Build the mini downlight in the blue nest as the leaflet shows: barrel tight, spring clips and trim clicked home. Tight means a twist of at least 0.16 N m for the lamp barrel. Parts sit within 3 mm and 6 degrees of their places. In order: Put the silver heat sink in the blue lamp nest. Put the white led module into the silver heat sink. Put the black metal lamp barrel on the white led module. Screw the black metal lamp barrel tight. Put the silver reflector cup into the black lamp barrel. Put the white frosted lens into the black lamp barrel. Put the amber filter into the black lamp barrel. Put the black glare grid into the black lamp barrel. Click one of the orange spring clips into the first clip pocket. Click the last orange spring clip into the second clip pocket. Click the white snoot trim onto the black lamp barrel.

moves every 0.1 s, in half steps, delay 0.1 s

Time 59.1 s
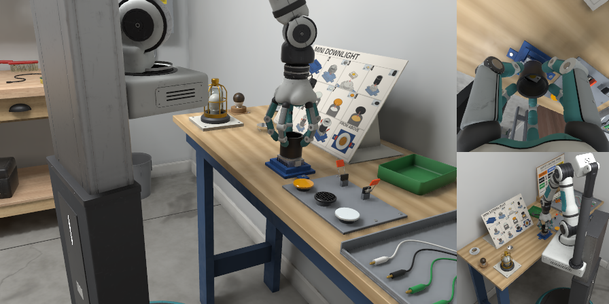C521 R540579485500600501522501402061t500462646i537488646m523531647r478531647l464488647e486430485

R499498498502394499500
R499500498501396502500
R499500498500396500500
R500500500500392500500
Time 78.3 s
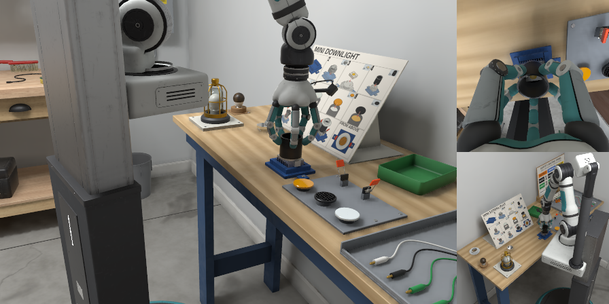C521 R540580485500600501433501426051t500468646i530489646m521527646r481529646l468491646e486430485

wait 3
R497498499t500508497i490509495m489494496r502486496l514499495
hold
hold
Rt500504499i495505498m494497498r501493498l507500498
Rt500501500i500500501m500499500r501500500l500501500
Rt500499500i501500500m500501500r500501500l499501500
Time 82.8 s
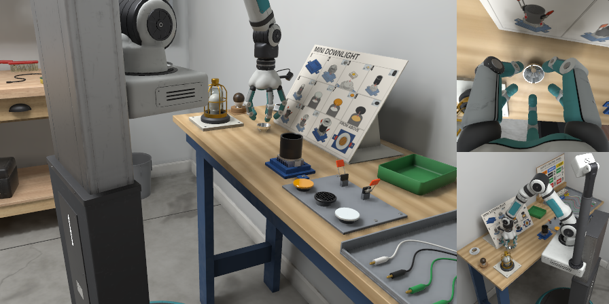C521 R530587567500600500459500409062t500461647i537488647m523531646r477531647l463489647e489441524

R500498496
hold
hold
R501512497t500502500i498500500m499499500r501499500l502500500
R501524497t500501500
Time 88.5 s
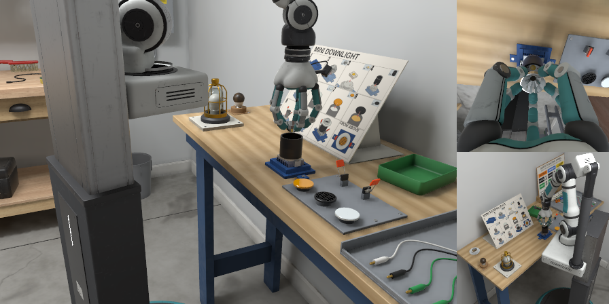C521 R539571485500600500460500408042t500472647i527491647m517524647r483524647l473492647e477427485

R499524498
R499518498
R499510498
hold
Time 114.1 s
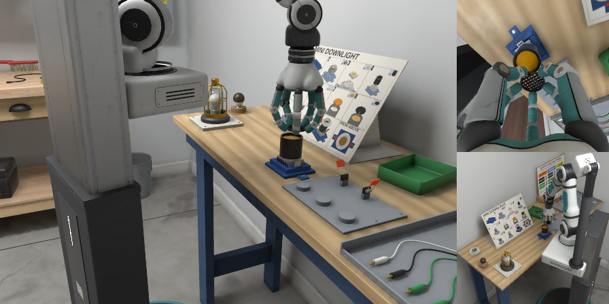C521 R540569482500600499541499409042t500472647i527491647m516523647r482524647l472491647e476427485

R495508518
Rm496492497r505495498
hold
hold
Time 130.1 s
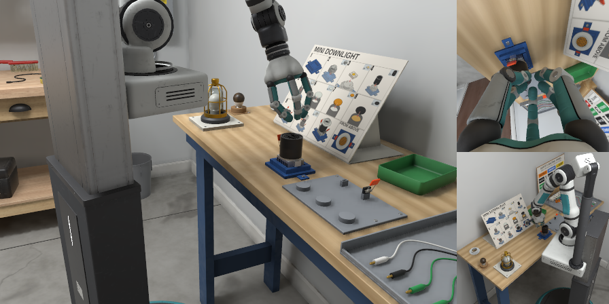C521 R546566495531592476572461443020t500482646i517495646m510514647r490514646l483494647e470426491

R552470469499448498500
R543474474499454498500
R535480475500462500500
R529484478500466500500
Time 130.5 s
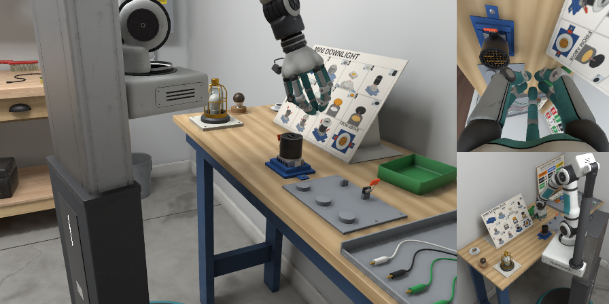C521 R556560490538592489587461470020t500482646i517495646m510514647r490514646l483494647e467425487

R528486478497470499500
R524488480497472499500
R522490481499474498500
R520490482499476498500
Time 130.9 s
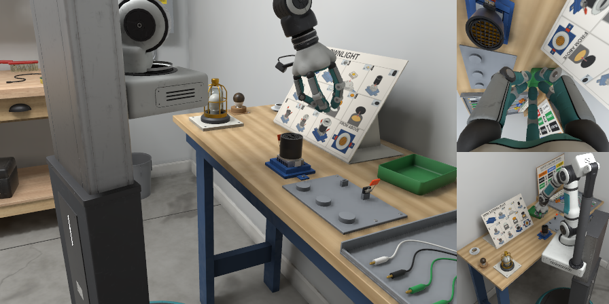C521 R562558486540592496591460489020t500482646i517495646m510514647r490514646l483494647e468425486

R520492482500476500500
R520492482500474500500
R521492479500472500500
R522492477500470500500
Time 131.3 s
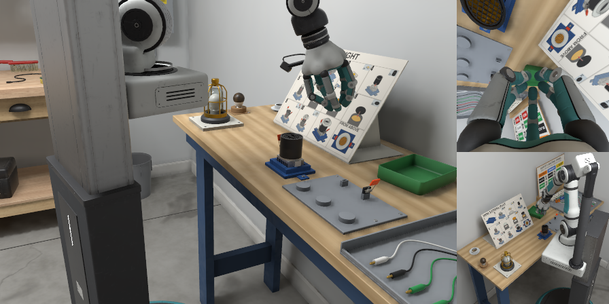C521 R566556482540592504591460506020t500482646i517495646m510514647r490514646l483494647e471425484

R525492473499466498500
R526492470499464498500
R530492464499458498500
R535494455500448500500
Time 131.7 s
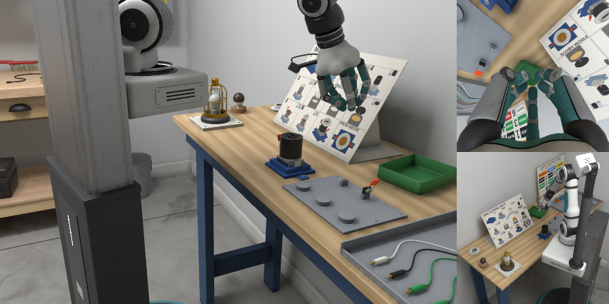C521 R572555476538591514586459531020t500482646i517495646m511514647r490514646l483494647e476427480

R539496447500440500500
R543502432501428497500
R542510419501418497500
R533522403501406497500
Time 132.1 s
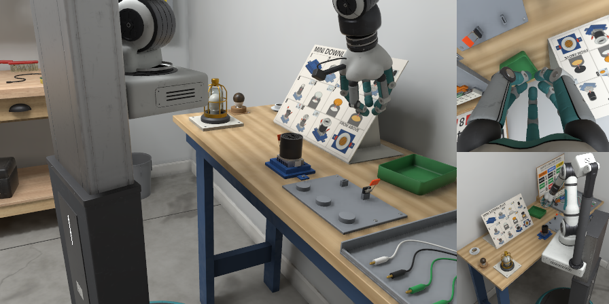C521 R581555462526591532559458569020t500482646i517495646m511514647r490514646l483494647e491434470

R522534395501400497500
R506548394502400499500
R492554402502408499500
R485550419502422499500
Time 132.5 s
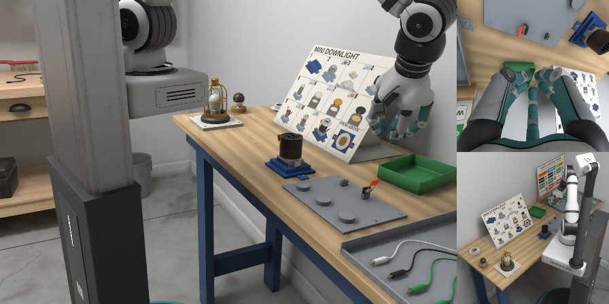C521 R582565440498590544498456590020t500482646i517495646m511514647r490514646l483494647e509452454

R483540440499438498500
R484528461499454498500
R489518476500470500500
R493508490500484500500
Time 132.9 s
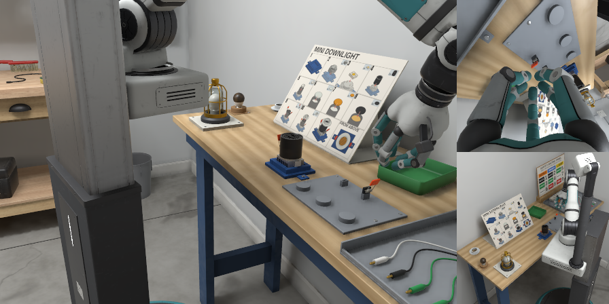C521 R579572430483590541466456583020t500482646i517495646m511514647r490514646l483494647e515462448

hold
hold
hold
hold
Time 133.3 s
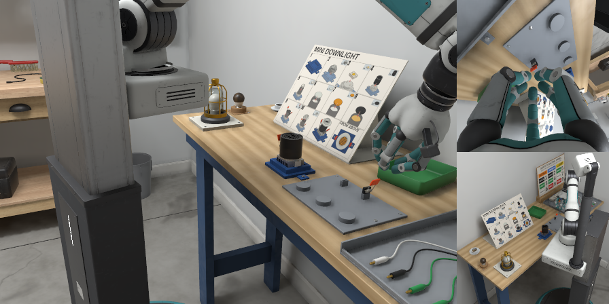C521 R579573429482590540464456582020t500482646i517495646m511514647r490514646l483494647e515463448

hold
R497498503
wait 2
R496500502
R494512505
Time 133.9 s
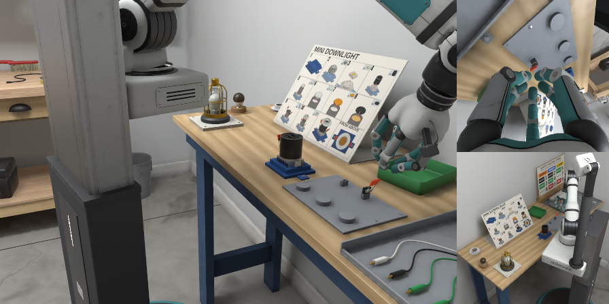C521 R579573430482590540464456582020t500482646i517495646m511514647r490514646l483494647e515462448

R492524510
R488538517
R487544519
R490538516
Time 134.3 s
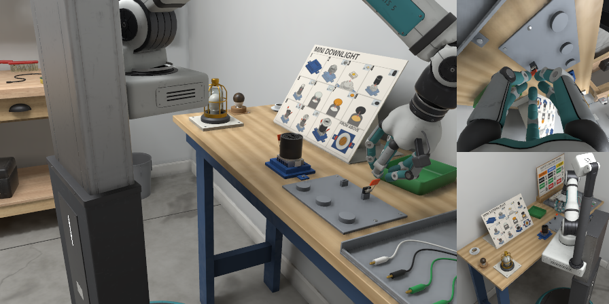C521 R577581433482590540464456582020t500482646i517495646m511514647r490514646l483494647e516464448

R492526512
R493518510
R495514509
R495508504
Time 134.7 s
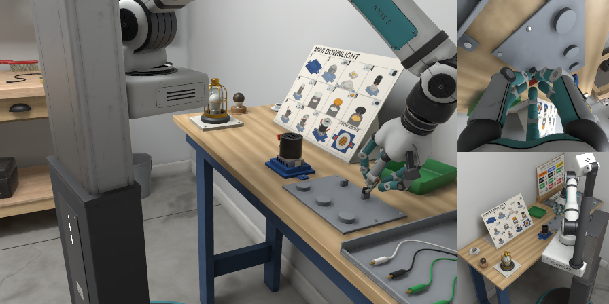C521 R576586435482590540464456582020t500482646i517495646m511514647r490514646l483494647e518466448

hold
hold
R498496501
hold
hold
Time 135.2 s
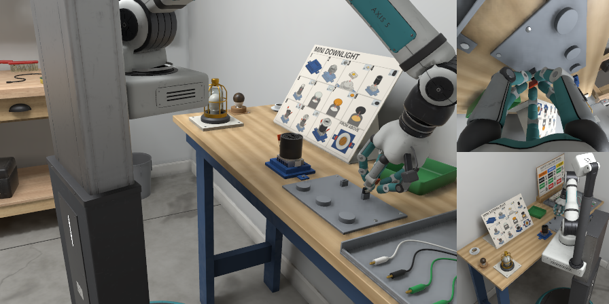C521 R576586435482590540464456582020t500482646i517495646m511514647r490514646l483494647e518465448

Rt500503500i497500500m498497500r502498500l503501500
Rt500504500i496501500m497496500r503497500l505502500
Rt500504500m497496500r503496500
Rt500504500i496502500m497496500r503496500l505502500
Rt500504500i500501500m500499499r503496500l501501499
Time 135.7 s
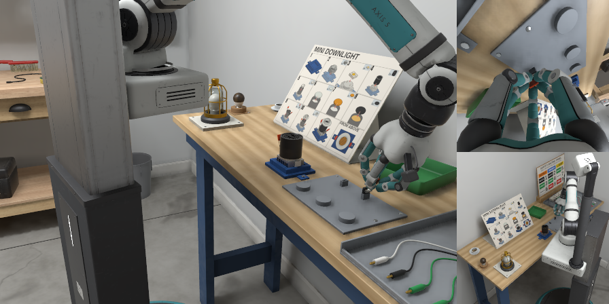C521 R576586435482590540464456582012t500486646i515495647m508511647r492512647l486495647e518465448

Rt500504500i501500500m500500499r499500500
Rt500505500i500500499r499500499
Rt500505500
Rt500505500
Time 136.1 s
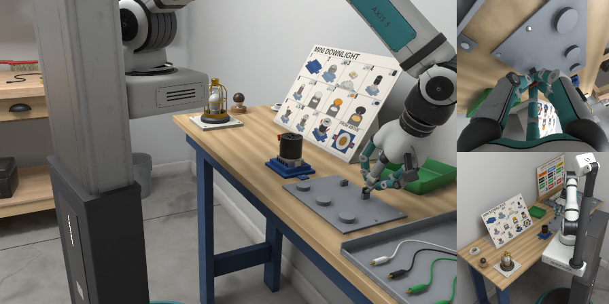C521 R576586435482590540464456582009t500491647i515495647m508512647r492512647l486495647e518466448

Rt500502498i496502498m498496498r503496498l505502498
Rt500510492i484505490m490486490r510486490l516505490
Rt500518486i473509481m483477480r517476480l528509480
Rt500523482i468511473m480473473r519472472l533511472
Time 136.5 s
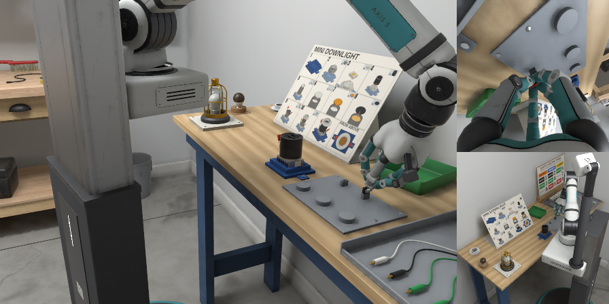C521 R576586435482590540464456582004t500494645i513495645m507510645r494510646l487496646e518466448

Rt500517488i475509482m485479482r515478481l526509481
Rt500514491i479508486m488481485r513480484l521509484
hold
Rt500514490i479508485
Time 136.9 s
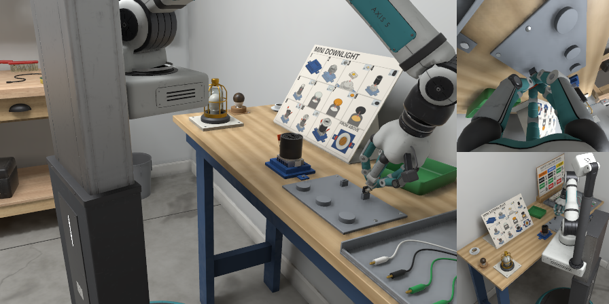C521 R576586435482590540464456582002t500495645i511495645m506509645r494510645l490495645e518466448

Rm488481484r513480483
hold
R498494501i479509485
R498486501
R496478502
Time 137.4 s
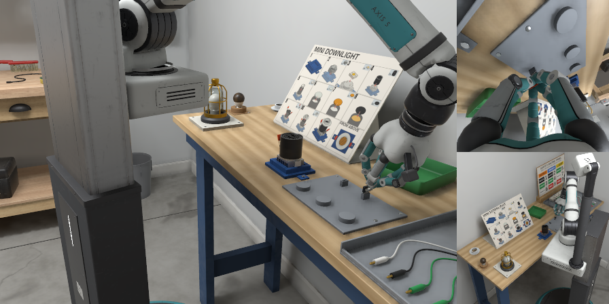C521 R576585435482590540464456582002t500495645i511495645m506509645r494510645l490495645e517465449

R494476505
R482480519497500499500
R468484537
R452486558497500499500
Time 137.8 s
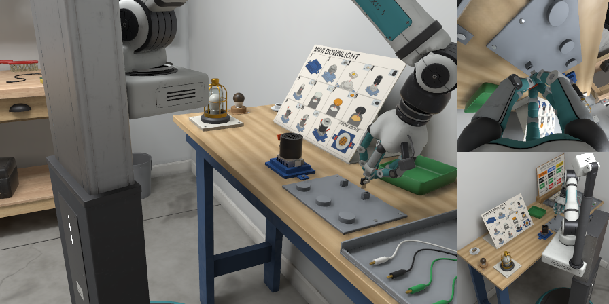C521 R573581439483590539463457583002t500495645i511495645m506509645r494510645l490495645e514459452

R438486575495500498500
R426482587492500497500
R417482593492500497500t500516488i478510483m488479483r514478482l523509482
R422482589
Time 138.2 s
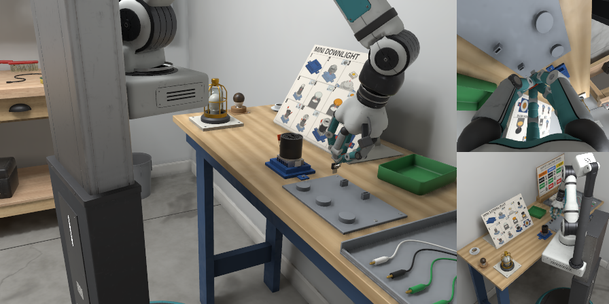C521 R558578457485593535463462585002t500495644i511495645m506509645r494510645l490495645e504444462

R433484579t500518486i475511480m486477480r515476478l526510479
R447488562500500500500t500521484i473512477m484475477r517473475l529511476
R463492544t500516489i479510484m488480484r513478482l522509483
R479494525t500515489i481510485m489481485r512479483l521509484
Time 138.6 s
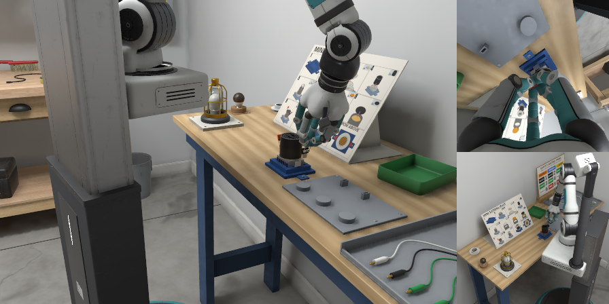C521 R546576471485593534463463585002t500496644i511496645m506509645r494509645l490495645e496437470

R492498510
hold
hold
R497498499
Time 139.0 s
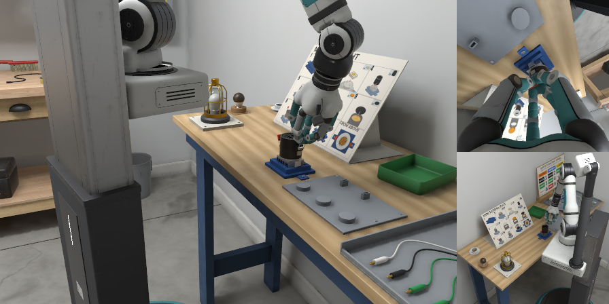C521 R545575472485593534463463585002t500495644i511496645m506510645r494510645l490495645e496436470

R496504500501500502500
R496514502502500504500
R497520503501500506500
R499522503
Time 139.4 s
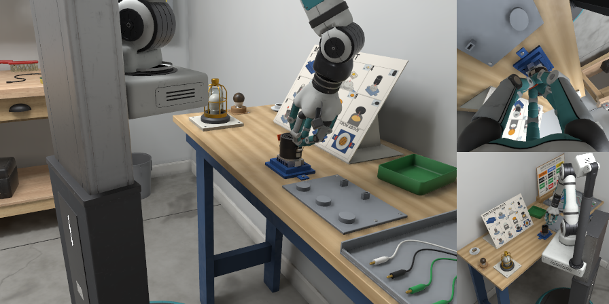C521 R544578473482592535464461585002t500495644i511496645m506510645r494510645l490495645e498438470

R500518500500500500500
R497514499
R497510499t500516488i481511486m490480485r512479484
R498504501
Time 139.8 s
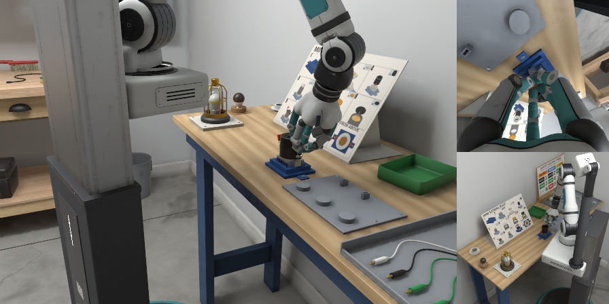C521 R545582472482592535464461585002t500495644i511496645m506510645r494510645l490495645e501440469

hold
hold
hold
R496504502
R497510503
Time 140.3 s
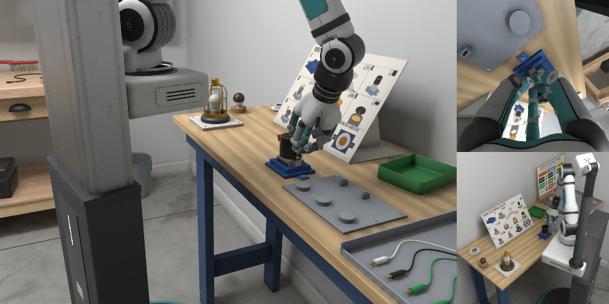C521 R545582473482592535464461585002t500496644i511496645m506510645r494510646l490495645e501440469

R495512504t499517487i480512485m489479484r513478482l523509482
R494514507t499519485i477512482m488477481r515475479l526510479
R494518507t499521483i474513479m486474478r517473475l528511476
R495518509t500520484i470510475m482474474r519473473l530511474
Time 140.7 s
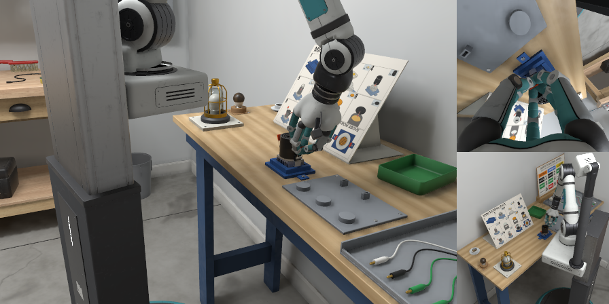C521 R545582473483592535464461585002t500496644i511496645m506509645r494510645l490496645e501441469

R493518510
Rl529511475
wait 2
R494512507
R495506504
R496502502
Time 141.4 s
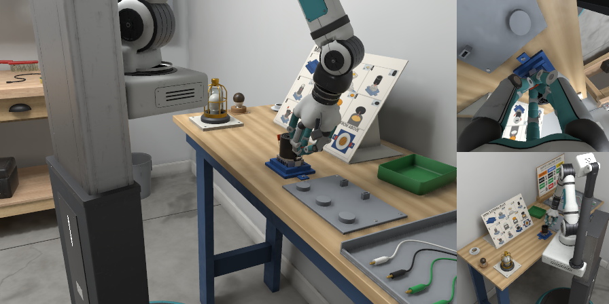C521 R545583473483592535464461585001t500496644i510495644m505509644r494509645l490495645e501441469

R498498501
R498494501
R498490501t500518486i474510478m484476478r517476477l527511478
Rt500514491i480508485m488481485r513480484l521509485
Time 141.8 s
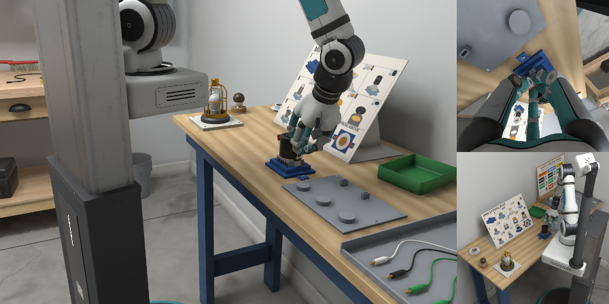C521 R545582473482592535464461585001t500496644i510495644m505509644r494509645l490495645e501440469

hold
Rt500515490i478509484m486480483r515479482l523509483
Rt500514490i479508485m487481484r514480483l522509484
Rt500518487i475510480m484477479r517476478l526510479
R499502498t500520484i472511476m483475475r518474474l528511475
R499506498t500521484i471511475m482474474r519473473l530512474
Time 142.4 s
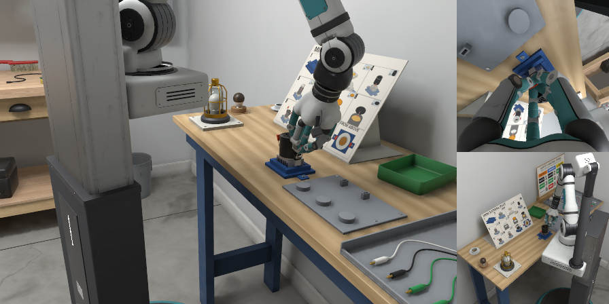C521 R545582473482592535464461585002t500496644i510495645m506509645r494509645l490495645e501440469

R497506499t500518486i474510478m484476477r517475476l527511477
Rt500514491i480508485m487481484r513480483l521508484
Rt500515490i478509484m486480483r514479482l522509483
Rt500517487i475510480m484477479r516476478l525510479
Rt500514490i479508484m487481484r514480483l521508484
Rt500505497i492503495m495493495r505493495l508503495
Rt500499500i501500500m500501500r499500500l499500500
hold
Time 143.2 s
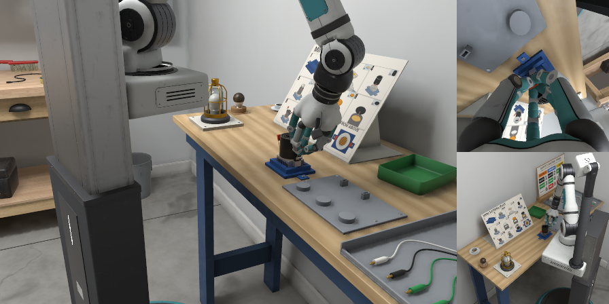C521 R545582472482592535464461585003t500495645i511495645m506510645r494510646l489495645e501440469

Rt500499500m500500499r500500499
Ri499500499m500500499r500500499l501500499
Rt500497500i501499499m502502500r499502500l499500499
Rt500491501i506499500m504505501r496506500l495499500
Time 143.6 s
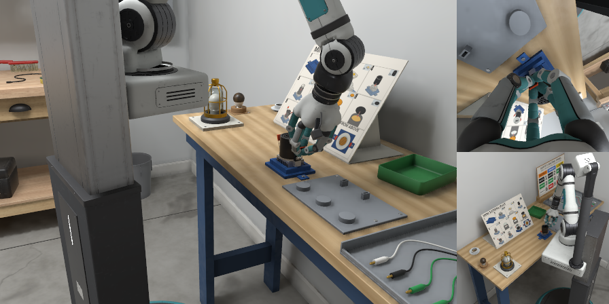C521 R545583473482592535464461585008t500493645i514494646m507512645r492512646l486494646e501441469

Rt500486501i510498500m507508501r493508500l491498500
Rt500484502i512497501m508510501r492510501l488497501
Rt500485501i513497501m509511501r492510501l487497501
Rt500487501i513497501m508511501r492511501l487497501
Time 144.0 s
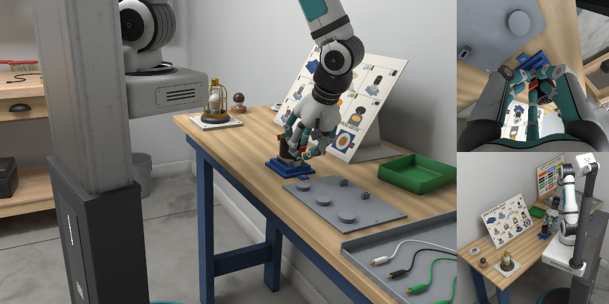C521 R544583473482592535464461585036t500475646i526491646m515522646r484521646l475491646e501441469

R498498501t500488500i513497500m508510500r490513500l488497500
Rt500491500i509497500m507509500r491513500l491497500
Ri504498500m506508500r493511500l495499500
Ri501500500m504506500r496508500l499500500
